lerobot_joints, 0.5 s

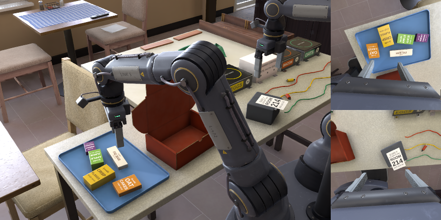R joints -10 3 2 97 -20 85 15, 377 -237 233, 0 0 -100, 0 -100 0, 110. L joints -9 21 -25 82 -11 74 59, 476 346 158, 0 0 -100, 94 -34 0, 67. Torso joints 379. Base. Camera -290 736 776, 68 -51 -53, -62 -79 -3
{"right_j1.pos": -9.6, "right_j2.pos": 2.6, "right_j3.pos": 2.3, "right_j4.pos": 97.2, "right_j5.pos": -19.7, "right_j6.pos": 84.8, "right_j7.pos": 14.5, "right_grip.pos": 100, "left_j1.pos": -9.4, "left_j2.pos": 21.3, "left_j3.pos": -24.7, "left_j4.pos": 82.4, "left_j5.pos": -11.0, "left_j6.pos": 73.7, "left_j7.pos": 59.3, "left_grip.pos": 61, "t1.pos": 379.4, "forward.pos": 0.0, "left.pos": 0.0, "turn_left.pos": 0.0}

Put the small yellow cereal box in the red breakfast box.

{"right_j1.pos": -9.6, "right_j2.pos": 2.6, "right_j3.pos": 2.3, "right_j4.pos": 97.3, "right_j5.pos": -19.8, "right_j6.pos": 84.8, "right_j7.pos": 14.5, "right_grip.pos": 100, "left_j1.pos": 0.5, "left_j2.pos": 30.9, "left_j3.pos": -28.9, "left_j4.pos": 77.9, "left_j5.pos": -4.0, "left_j6.pos": 65.9, "left_j7.pos": 67.5, "left_grip.pos": 61, "t1.pos": 379.4, "forward.pos": -0.2, "left.pos": 0.1, "turn_left.pos": 0.0}
